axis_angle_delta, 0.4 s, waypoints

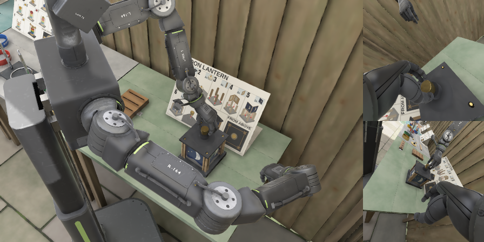R 504 -362 1054, 0 0 -100, -3 100 0, 18, tips 12 17 105, 13 61 105, 5 36 62, -8 33 55, -18 33 50. L 452 -31 994, 0 -1 -100, -52 86 -1, 35, tips 12 -16 105, 20 -63 105, 5 -63 105, -8 -34 55, -18 -33 50. Base. Camera 18 -743 2020, 27 59 -76, 91 -41 1

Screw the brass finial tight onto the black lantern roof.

right position: 0.0 0.0 0.0; rotation: -0.79 0.32 -0.52 0.4; gripper: 1.8; thumb: 0.0 0.0 0.0; index: 0.0 0.0 0.0; middle: 0.0 0.0 0.0; little: 0.0 0.0 0.0
left position: -0.1 0.3 -0.2; rotation: 0.01 0.00 1.00 57.6; gripper: 3.3; thumb: 0.1 -0.1 0.0; index: 0.0 0.0 0.0; middle: 0.0 0.1 0.0; ring: 0.0 0.0 0.0; little: 0.0 0.0 -0.1
base: 0.0 0.0 0.0
